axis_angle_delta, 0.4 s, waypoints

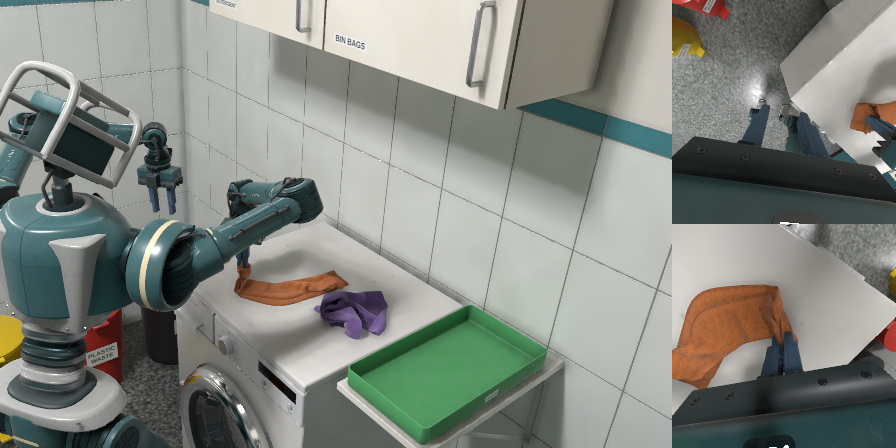R 479 -168 918, -1 0 -100, -18 98 0, 4. L 498 78 1019, 0 -7 -100, 2 -100 7, 40. Base. Camera -936 -855 1854, 85 26 -46, 32 -94 6

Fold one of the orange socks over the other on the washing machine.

right position: 3.1 -7.6 2.5; rotation: 0.17 0.09 0.98 17.1; gripper: 0.0
left position: 0.0 0.0 0.0
base: 0.0 0.0 0.0
